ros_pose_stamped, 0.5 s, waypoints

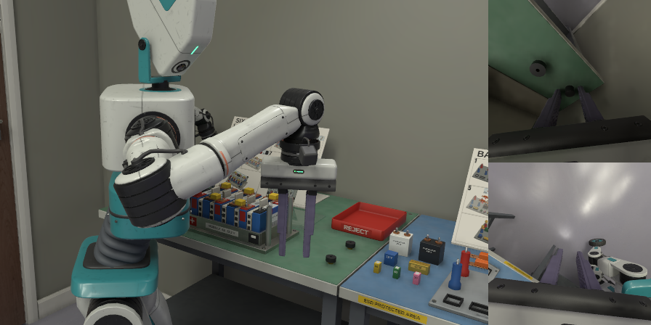R 300 -430 1026, 0 0 -100, -96 27 0, 32. L 346 809 839, 40 7 -91, -16 99 0, 40. Base. Camera 50 -1261 1399, 18 95 -24, 98 -17 3
right_pose: {position: {x: 0.2996, y: -0.4296, z: 1.0263}, orientation: {x: -0.606, y: 0.796, z: 0.001, w: 0.001}}
right_gripper: {position: 0.0316}
left_pose: {position: {x: 0.3464, y: 0.8088, z: 0.8392}, orientation: {x: -0.079, y: 0.975, z: 0.017, w: 0.207}}
left_gripper: {position: 0.0401}
base: {forward: 0.0000, left: 0.0000, turn_left: 0.000}

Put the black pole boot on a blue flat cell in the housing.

right_pose: {position: {x: 0.2995, y: -0.4296, z: 1.0262}, orientation: {x: -0.606, y: 0.795, z: 0.000, w: 0.001}}
left_pose: {position: {x: 0.3467, y: 0.8089, z: 0.8384}, orientation: {x: -0.079, y: 0.975, z: 0.017, w: 0.207}}
left_gripper: {position: 0.0000}
